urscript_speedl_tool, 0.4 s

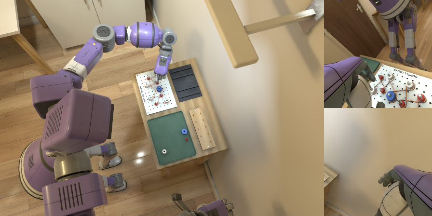R 157 896 -39, 0 100 0, 96 0 27, 96, tips 15 -12 123, 21 106 124, 4 106 125, -13 107 122. L -10 1171 589, 0 100 -1, 26 1 96, 31, tips 16 -15 107, 16 -79 108, 6 -44 74, -10 -40 66. Base. Camera 1298, 0 94 33, 100 0 0

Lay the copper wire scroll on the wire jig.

speedl(in_tool([0.000, 0.000, 0.000, 0.00, 0.00, 0.00]), a=5) # right
rq_move(0) # right
set_thumb([0.000, 0.000, 0.000]) # right
set_index([0.000, 0.000, 0.000]) # right
set_middle([0.000, 0.000, 0.000]) # right
set_ring([0.000, 0.000, 0.000]) # right
speedl(in_tool([0.000, 0.021, -0.023, -0.01, 0.00, -0.64]), a=5) # left
rq_move(172) # left
set_thumb([0.000, 0.000, 0.000]) # left
set_index([0.000, 0.000, 0.000]) # left
set_middle([0.000, 0.000, 0.000]) # left
set_ring([0.000, 0.000, 0.000]) # left
set_base([0.000, 0.000, 0.000])
